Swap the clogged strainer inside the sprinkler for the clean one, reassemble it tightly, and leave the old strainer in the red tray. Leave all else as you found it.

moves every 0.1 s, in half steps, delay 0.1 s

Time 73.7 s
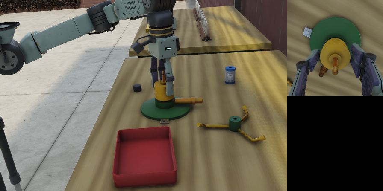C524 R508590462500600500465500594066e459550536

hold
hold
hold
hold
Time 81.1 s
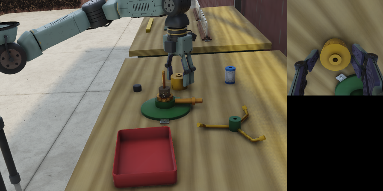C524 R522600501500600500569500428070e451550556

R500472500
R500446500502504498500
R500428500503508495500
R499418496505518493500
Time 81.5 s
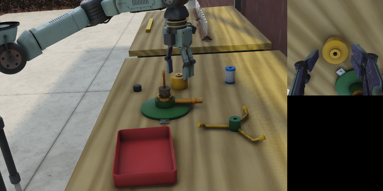C524 R522592501501600501568500426070e450547555

R498418492506526489500
R498422488509530486500
R495430485509532484487
R491442477507532484500
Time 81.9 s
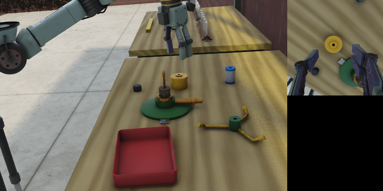C524 R521575499511599505552499415070e448537553

R489452470505532485500
R486464462505530485500
R482476455505530485500e494492501
R480486445503532483500e509516502
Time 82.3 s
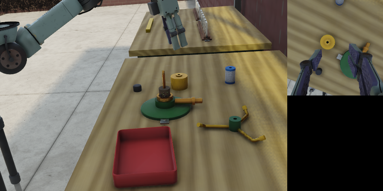C524 R518565492524597505530498405057e445532552

R479494441503532483500e511524504
R477500439501530484500e508514500
R475500438501532484500
R475500440501532484500e507510496
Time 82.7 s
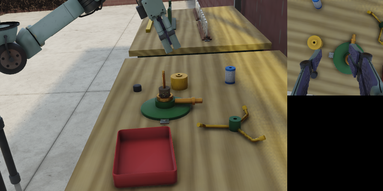C524 R514564479537593499506497400057e446535553

R477504439501530484500e519530494
R480512445501530484500e518536498
R484522454501532484500e510532508
R487534468499530486500
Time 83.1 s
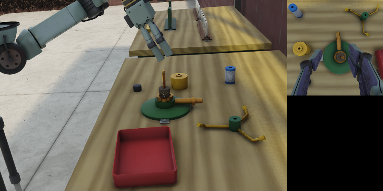C524 R509565467547588491482499402057e449539552

R492538481498524488500
R498536490498518490500
R499524496499512494500
R500514498
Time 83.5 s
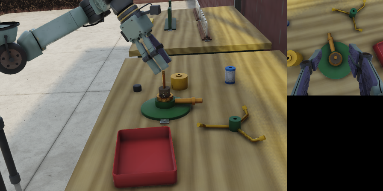C524 R507573463552583482466501406057e449546557

hold
R500500500498500500500
hold
hold
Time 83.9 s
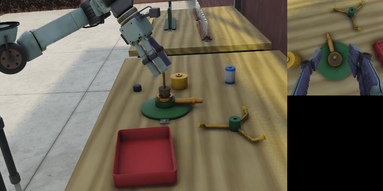C524 R507574463552583480464500407057e449548558

R500510500
R500522500
R500538500
R500548500500500500492
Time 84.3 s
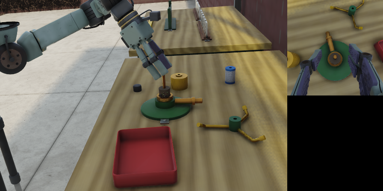C524 R507577463552583480465500406057e449549558

R500552500
R498550500
R500538500
R500526500
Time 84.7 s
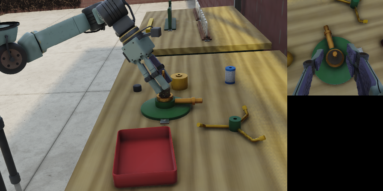C524 R507588463552583480465500406049e450554560

hold
hold
R500500500
R500500500500500500473
hold
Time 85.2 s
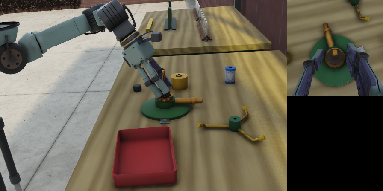C524 R507590463552583480465500406049e450555560

hold
hold
hold
hold
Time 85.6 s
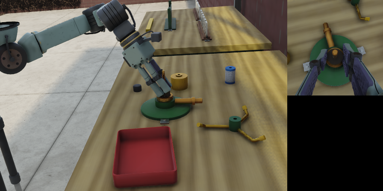C524 R507590463552583480465500406032e450555560

hold
hold
hold
hold
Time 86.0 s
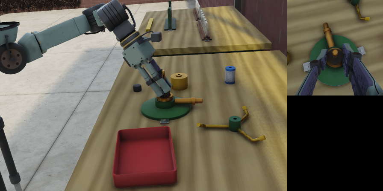C524 R507590463552583480465500406031e450555560

R500490500
R500480500
R500466500
R500458500
R500448500
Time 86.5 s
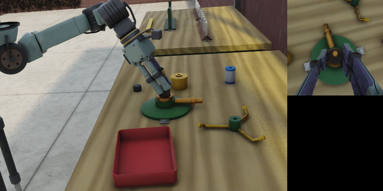C524 R507587463552583480464500407031e450553560

R498434500
R498424500
R498422500
R498426500
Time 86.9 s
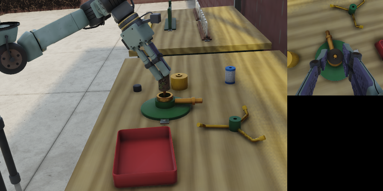C524 R507576463552583480464500407031e449548558

R498430500
R498442500e500484490
R498458500e501492494
R498484500e500496498
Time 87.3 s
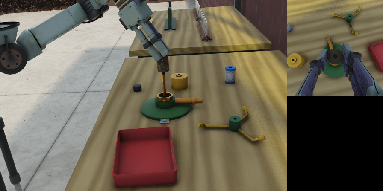C524 R507562463552583480464500407031e448542556

Re500498498
R502510500
hold
R500504498
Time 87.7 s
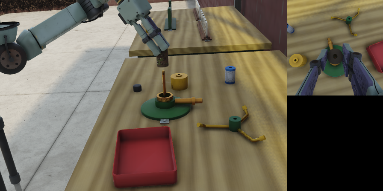C524 R507560463553583480465500407031e448541555

R497502486500502500500
R493500469500504500500
R488500443500508500500
R481500422500512500500
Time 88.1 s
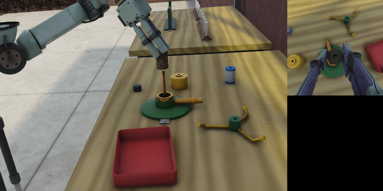C524 R507560459552583479463500407031e449541553

R477504403500514500500
R478506394500514500500
R477512390500516500500
R476516395500516498500
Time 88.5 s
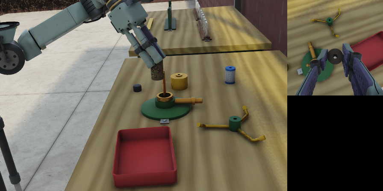C524 R502561439549583475454500411031e454539539

R476524397500518498500
R478534398498518500500
R480548404498518500500
R480560414498518498500
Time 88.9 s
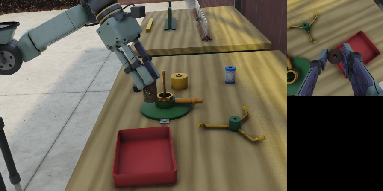C524 R497567416546583469443500418031e458540522

R484576432500518498500e518546457
R489586449500516500500
R494580471498512500500
R496562489498508500500
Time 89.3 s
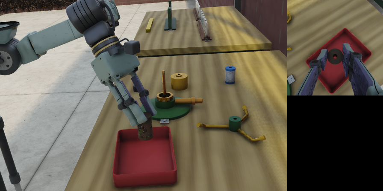C524 R494582401542583463433501425031e462548512

R498542498
R500528500
R500514502
R500504502
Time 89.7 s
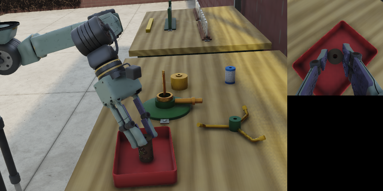C524 R493593399541583461431500428031e463554512

hold
hold
R500502500500500500518
hold
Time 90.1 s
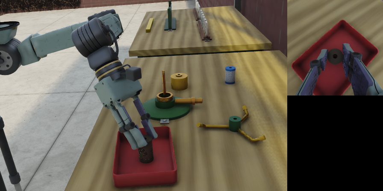C524 R493593399541583461431500428031e463554513

hold
hold
hold
hold
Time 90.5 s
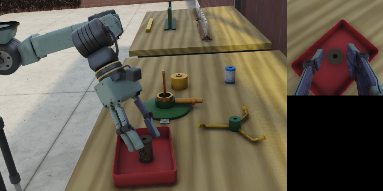C524 R493593399541583461431500428049e463554513

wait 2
R502486500
R502470500
R500444500
R500424502500496500500
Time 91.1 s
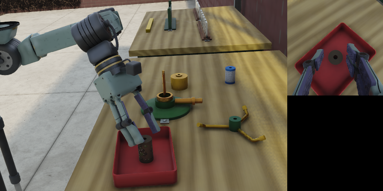C524 R494589399541583461431500428049e463553512

R506408509500492500500
R512404516500490500510
R521416530500488498500
R530442545500486498500
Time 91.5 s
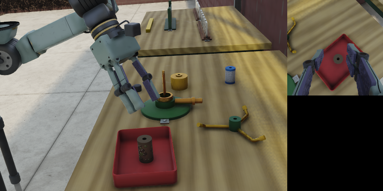C524 R495568402543582463435500424052e460543511

R542470563500486500500
R553488577500486500500
R557498584500486498500
R560500590500486498500
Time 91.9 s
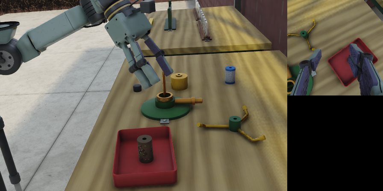C524 R505562417547582468444500417059e458539519

R559500588500486500500
R560502590500486500500e495514552
R557502586500486498500e494514548
R560500590500486498500e492510547
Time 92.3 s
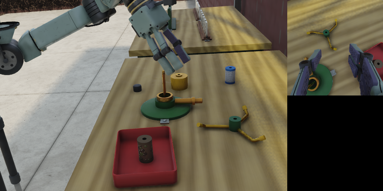C524 R519563438551582473454500411059e457542534

R560498590500486498500
R558500588500486500500
R559502586502486500500
R559502586502486498500
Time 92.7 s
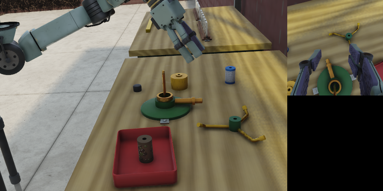C524 R531562456554581478462500407059e455543542

R560500590500486498500
R558500590500484498500
R557500588500486498500
R559500588500486498500
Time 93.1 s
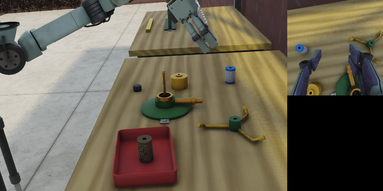C524 R544563475557581484473500404059e453545548

R559502588500484498500
R557510586500484498500
R552528579500484498500
R546550570502484498500
